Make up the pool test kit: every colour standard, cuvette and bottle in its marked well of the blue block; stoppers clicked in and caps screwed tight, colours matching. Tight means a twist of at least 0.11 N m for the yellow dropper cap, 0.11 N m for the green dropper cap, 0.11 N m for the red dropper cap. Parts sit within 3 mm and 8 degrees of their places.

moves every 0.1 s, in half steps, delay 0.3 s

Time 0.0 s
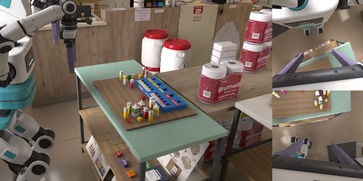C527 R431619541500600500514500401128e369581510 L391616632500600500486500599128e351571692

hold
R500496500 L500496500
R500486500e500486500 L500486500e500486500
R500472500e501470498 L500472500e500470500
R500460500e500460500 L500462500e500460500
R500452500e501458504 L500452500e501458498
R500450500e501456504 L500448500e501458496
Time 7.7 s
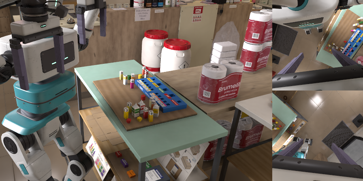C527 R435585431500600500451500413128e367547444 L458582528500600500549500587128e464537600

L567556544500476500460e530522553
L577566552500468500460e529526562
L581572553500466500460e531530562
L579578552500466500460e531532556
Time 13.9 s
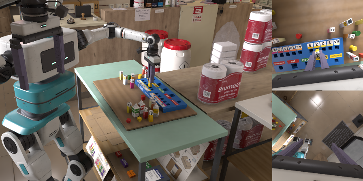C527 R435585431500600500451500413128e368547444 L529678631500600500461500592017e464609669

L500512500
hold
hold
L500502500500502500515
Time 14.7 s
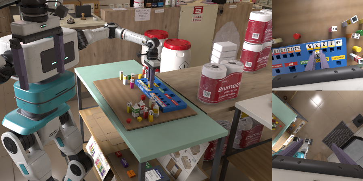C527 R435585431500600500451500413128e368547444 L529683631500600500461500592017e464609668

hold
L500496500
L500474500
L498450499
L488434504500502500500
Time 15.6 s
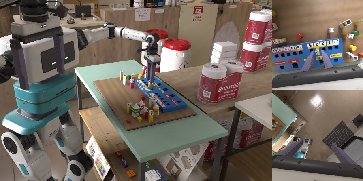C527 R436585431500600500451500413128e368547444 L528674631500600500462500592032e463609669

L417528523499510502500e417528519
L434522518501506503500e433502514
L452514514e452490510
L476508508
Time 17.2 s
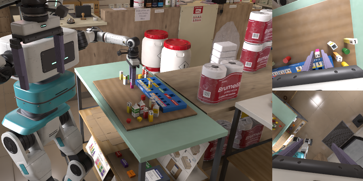C527 R435585431500600500451500413128e368547444 L500685639500600500471500596032e435619676

L501494498
L509472488500498500492
L522452474
L544452448500498500500
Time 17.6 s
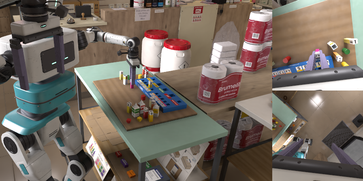C527 R435585431500600500451500413128e367547444 L500685639500600500471500596017e435619676

L564464423500496500500
L573478410500496500500
L577490407498496499500
L577496405498496499500
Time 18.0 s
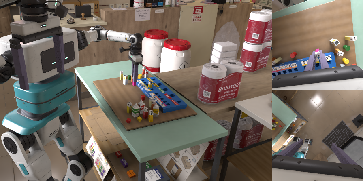C527 R435585432500600500451500413128e368547444 L506677633500600500469500595017e444616676

L579498405499496497500
L579498405499496497500e592458423
L579498405499496497500e585456414
L580496408499496497500e577468407
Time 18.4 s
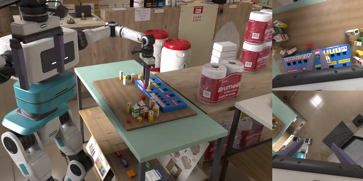C527 R435585431500600500451500413128e367547444 L522674612499600500466500594017e470605665

L575500410499496497500e567480403
L566504420499496497500
L554508439
L531514467
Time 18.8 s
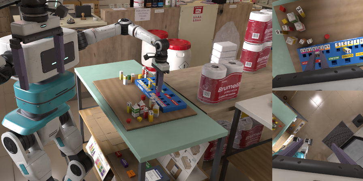C527 R435585431500600500451500413128e368547444 L540673591499600500463499593017e489596646

L510518491
L501512503
hold
hold
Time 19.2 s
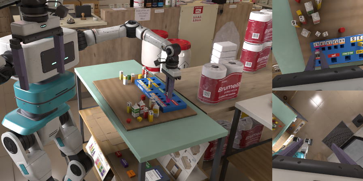C527 R436585431500600500451500413128e368547444 L551675577500600500461500592017e498596629

hold
L500506500
L502512501
L502518501
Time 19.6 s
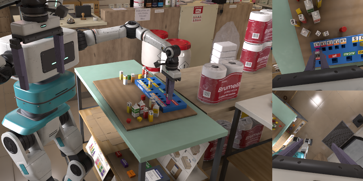C527 R435585431500600500451500413128e368547444 L551677578501600500461500592017e498596630

L500524500
L500524500
L500520500500498500500
L500512500
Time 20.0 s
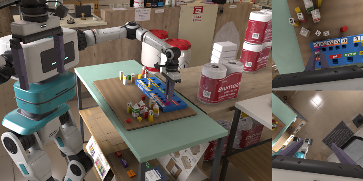C527 R435585431500600500451500413128e368547444 L551679578500600500461500592017e498597629

L500504500500500500500
hold
hold
L500502500500500500515
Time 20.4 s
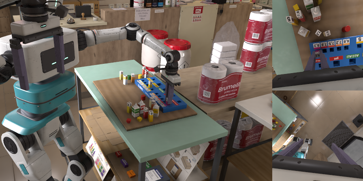C527 R435585431500600500451500413128e368547444 L551683578500600500461500592017e499599629

hold
hold
hold
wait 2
L500484500
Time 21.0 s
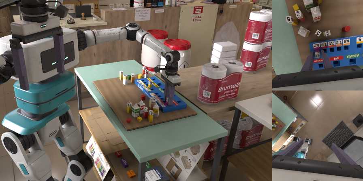C527 R435585431500600500451500413128e368547444 L551684578500600500461500592032e499599629

L500456500
L499432497500494500500
L494416494500484500500
L481430476500464500500
L462466452500436500500e500474487
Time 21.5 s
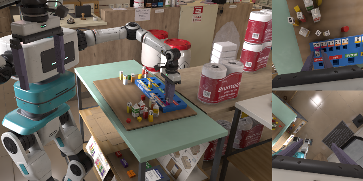C527 R436585431500600500451500413128e368547444 L551681578500600500461500592032e498597630

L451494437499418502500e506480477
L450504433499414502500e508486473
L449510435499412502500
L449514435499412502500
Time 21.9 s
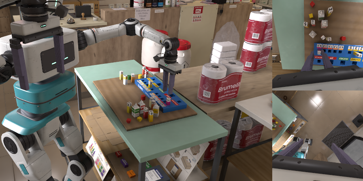C527 R435585432500600500451500413128e368547444 L547666572501600500436501577032e498591629

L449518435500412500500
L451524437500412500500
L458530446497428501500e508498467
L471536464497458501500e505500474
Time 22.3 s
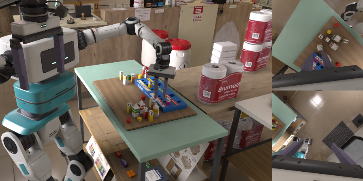C527 R435585431500600500451500413128e368547444 L535667557500600500402500521032e499589623

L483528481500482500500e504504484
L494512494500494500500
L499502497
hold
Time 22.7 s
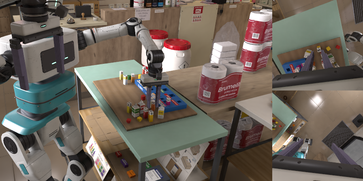C527 R435585431500600500451500413128e368547444 L526674546500600500405500470032e501589615

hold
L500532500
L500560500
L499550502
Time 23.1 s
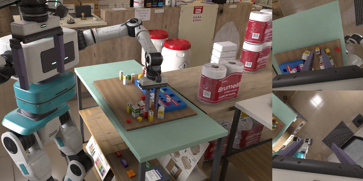C527 R435585431500600500451500413128e368547444 L525676545500600500405500467032e502589614

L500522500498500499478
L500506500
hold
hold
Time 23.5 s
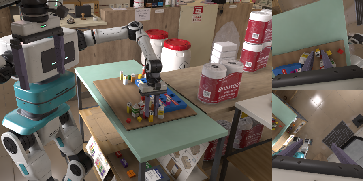C527 R436585431500600500451500413128e368547444 L525685545500600500405500467032e502593613

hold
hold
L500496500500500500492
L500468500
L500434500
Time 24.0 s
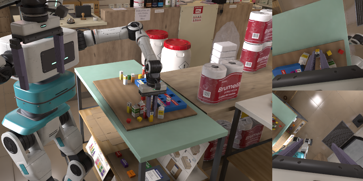C527 R435585431500600500451500413128e368547444 L525685545500600499405500467017e502594613

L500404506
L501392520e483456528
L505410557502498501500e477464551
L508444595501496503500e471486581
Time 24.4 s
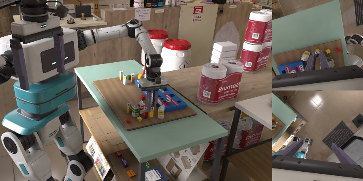C527 R435585431500600500451500413128e368547444 L525675545500600499405500467017e502591615

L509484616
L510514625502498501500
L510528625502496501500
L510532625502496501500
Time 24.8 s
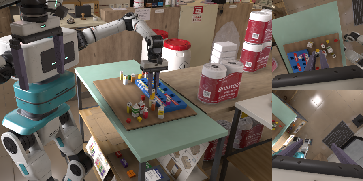C527 R435585431500600500451500413128e368547444 L527658560500600498406499466017e497584627

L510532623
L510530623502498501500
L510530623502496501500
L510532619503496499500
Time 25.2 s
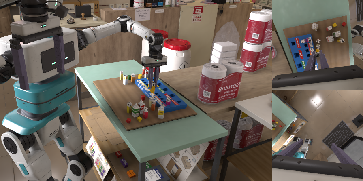C527 R435585431500600500451500413128e368547444 L529664588500600499407499464017e487592648

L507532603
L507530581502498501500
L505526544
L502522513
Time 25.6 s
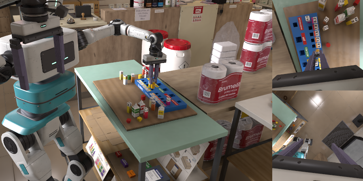C527 R435585432500600500451500413128e368547444 L531671615500600499408500462017e474602662

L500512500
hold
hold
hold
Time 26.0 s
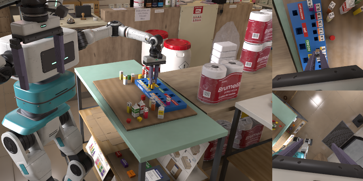C527 R436585431500600500451500413128e368547444 L532677623499600500408499461017e470605665

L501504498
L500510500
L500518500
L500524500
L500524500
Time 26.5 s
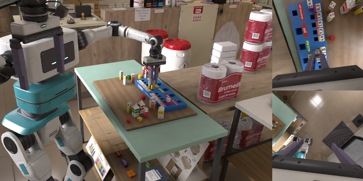C527 R435585431500600500451500413128e368547444 L532677623500600500408499461017e470605665

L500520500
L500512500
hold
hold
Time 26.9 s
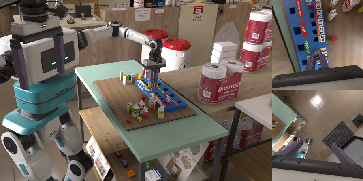C527 R436585431500600500451500413128e368547444 L532682623499600500408499461017e470605665

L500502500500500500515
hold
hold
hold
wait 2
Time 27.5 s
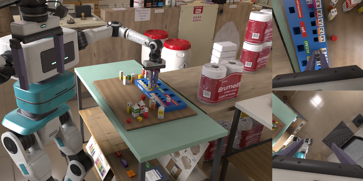C527 R435585431500600500451500413128e368547444 L532683623500600500408500461017e470605665

L500494500
L500468500
L499440502498500499500
L489422513498502499500
L474424531500506500500
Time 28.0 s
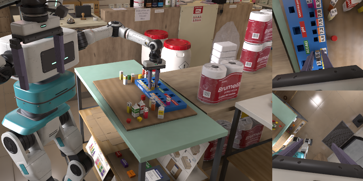C527 R435585431500600500451500413128e368547444 L532683623500600500408499461032e470605665

L452460561502514501500
L432502586501518503500e419552536
L426524597499520502500e405566532
L425530594500520500500e401546526
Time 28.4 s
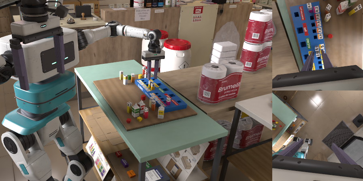C527 R435585431500600500451500413128e368547444 L529668626501600499407500463032e466607668

L427532590502518501500e405514521
L432528586504518501500e412500515
L447520568502512501500
L463514548501506503500
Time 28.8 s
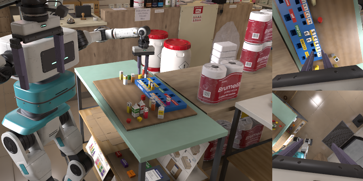C527 R436585432500600500451500413128e368547444 L514670646501600498403500477032e445618675

L480508527501502503500
hold
hold
hold
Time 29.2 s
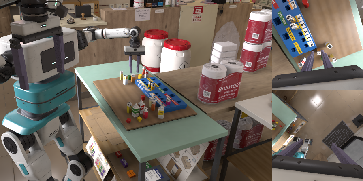C527 R435585432500600500451500413128e367547444 L502675661500600499401500486032e429619677

L500532500
L500560500500498500500e494510498
L500548500
L500524500501498498478
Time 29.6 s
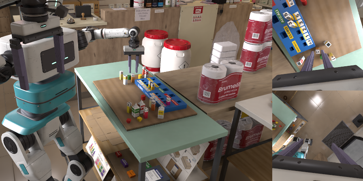C527 R435585431500600500451500413128e367547444 L501675662500600499401500486032e429619677

hold
L500502500500500500500
hold
L503494499500498500500
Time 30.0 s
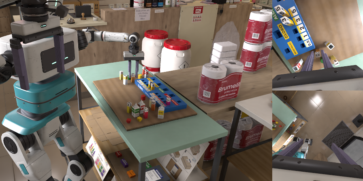C527 R436585431500600500451500413128e367547444 L501685662500600500401500485032e428620677

L503468497500486500500
L505438491498472499492
L518418475500450500500e528474504
L532412452500432500500e554454503
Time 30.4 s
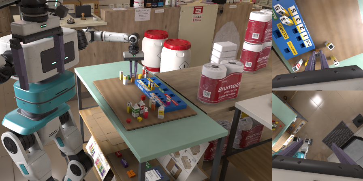C527 R435585431500600500451500413128e367547444 L501685662500600500401500485017e428620677

L550430427499424502500
L563456410499422502500
L568478401500420500500
L569492399501420498500
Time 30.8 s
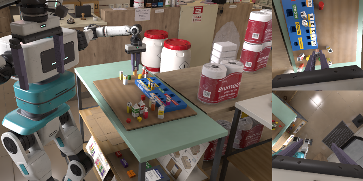C527 R435585431500600500451500413128e368547444 L505668656500600500413500450017e434614677

L569496398501422498500
L571502400498420499500
L570518402498420499500
L562536412501424498500
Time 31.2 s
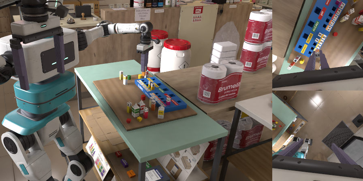C527 R436585431500600500451500413128e368547444 L520662635500600500457500410017e456608672

L542554437501434498500e549494460
L523564466499448497500e523500478
L510550489499470497500e505502491
L504528501
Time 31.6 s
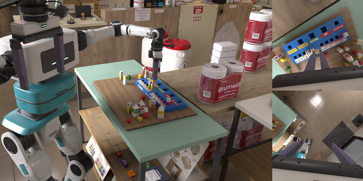C527 R436585431500600500451500413128e368547444 L535666613499600500515500401017e477604660

L502510501
hold
hold
hold
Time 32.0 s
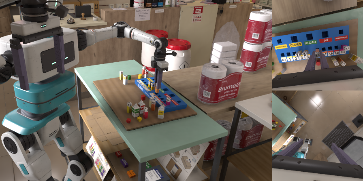C527 R436585431500600500451500413128e367547444 L538676609500600500539500408017e480604657

L499506502
L499512502
L500518500
L500522500
L500526500
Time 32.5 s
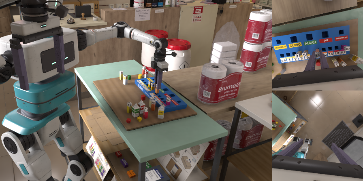C527 R435585431500600500451500413128e368547444 L538677609500600500539500408017e480604657

L500522500
L500512500
hold
hold
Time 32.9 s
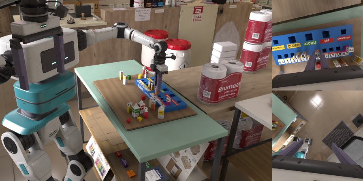C527 R435585431500600500451500413128e368547444 L538682609500600500539500408017e480605657

hold
L500502500499500502515
hold
L500502500500500500500
hold
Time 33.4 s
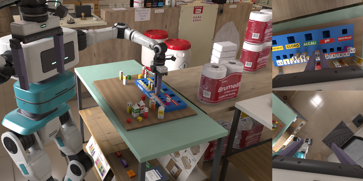C527 R435585431500600500451500413128e368547444 L538683609500600500539500408017e480605657

hold
hold
L500482500
L501452498
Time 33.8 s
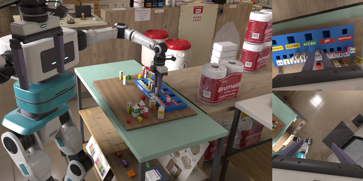C527 R435585431500600500451500413128e368547444 L538684609500600500539500408032e480605657

L498428493500508500500
L494418487500526500500
L491440473500550500500
L484482451500576500500
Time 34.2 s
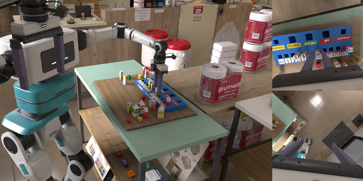C527 R436585431500600500451500413128e368547444 L538679609500600499539499408032e480605657

L481512442500592500500
L480522439500594500500e518496479
L480524439500594500500e522494476
L481524440500596500500
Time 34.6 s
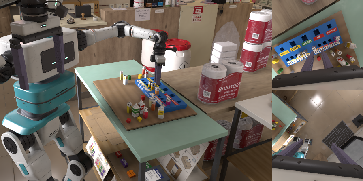C527 R435585431500600500451500413128e368547444 L535667603500600499503499400032e482603655

L479526446500580500500
L482524449498552499500
L488516464498528499500
L495506483
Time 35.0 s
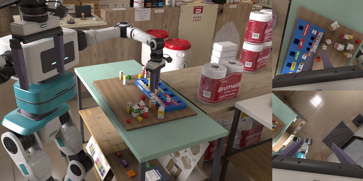C527 R435585431500600500451500413128e368547444 L531672589500600500435500424032e487603650

L499502497
hold
hold
L500530500
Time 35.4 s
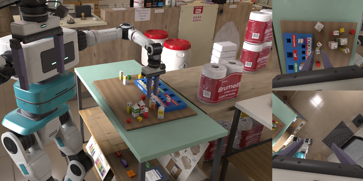C527 R435585431500600500451500413128e368547444 L528676581500600500417500444032e490603646

L500558500
L500550500
L500524500500500500478
L500508500
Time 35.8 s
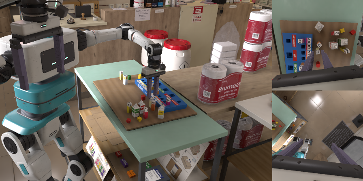C527 R435585431500600500451500413128e368547444 L528678581500600499417500444032e490604646

hold
hold
hold
hold
